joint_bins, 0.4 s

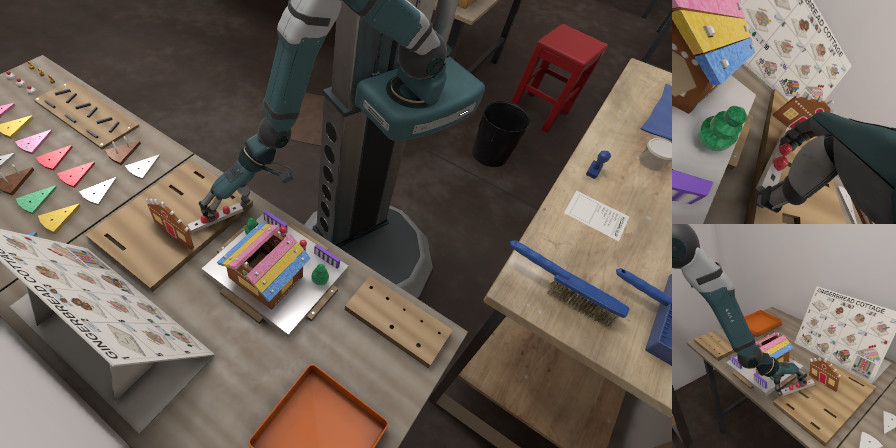R joints 93 41 123 -29 -7, 48 -528 45, -8 -14 -99, 5 -99 14, 72, tips 15 2 124, 21 89 126, 4 90 125. Torso joints 632. Base. Camera 766 -730 941, -49 37 -79, 53 85 7

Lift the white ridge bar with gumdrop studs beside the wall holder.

128 130 127 127 128 207 128 123 128 128 132 128 128 132 128 128 128 128 128
